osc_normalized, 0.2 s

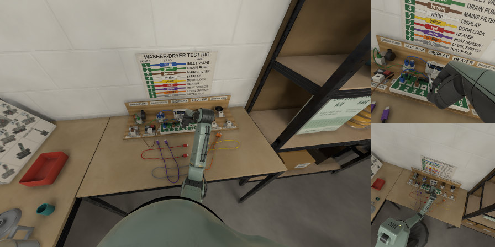R 647 -173 929, 16 36 -92, 95 -30 5, 0, tips 20 44 147, 22 70 149, 8 54 76, -13 51 68. Base. Head -17 46. Camera 107 -24 1516, 67 -20 -72, -29 -96 0

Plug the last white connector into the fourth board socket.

[0.162, -0.053, -0.098, 0.167, -0.010, -0.040, 1.00, 0.000, 0.000, 0.000, 0.000, 0.000, 0.000, 0.000, 0.000, 0.000, 0.000, 0.000, 0.000, 0.000, 0.000, 0.000, 0.000, 0.000]
